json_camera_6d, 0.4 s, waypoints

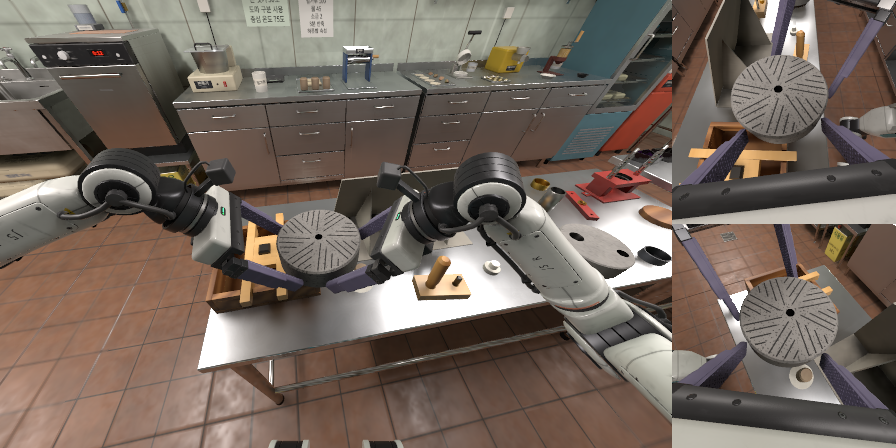R 27 65 438, -53 40 75, 42 -64 64, 128. L -98 60 441, 57 42 71, 34 66 -67, 128. Base. Head 0 45. Camera 547, 0 -71 -71
{"right": {"position": [0.027, 0.065, 0.438], "rotation": [-0.737, -0.654, -0.172, 0.422, -0.643, 0.639], "gripper": 0.128}, "left": {"position": [-0.098, 0.060, 0.441], "rotation": [0.749, -0.621, -0.231, 0.342, 0.661, -0.668], "gripper": 0.128}, "base": [0.000, 0.000, 0.000], "head": [0.001, 0.782]}

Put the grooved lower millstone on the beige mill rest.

{"right": {"position": [-0.052, 0.061, 0.460], "rotation": [-0.641, -0.755, -0.138, 0.560, -0.584, 0.588], "gripper": 0.125}, "left": {"position": [-0.140, 0.047, 0.477], "rotation": [0.763, -0.514, -0.392, 0.110, 0.701, -0.705], "gripper": 0.125}, "base": [0.000, 0.000, 0.000], "head": [0.006, 0.782]}
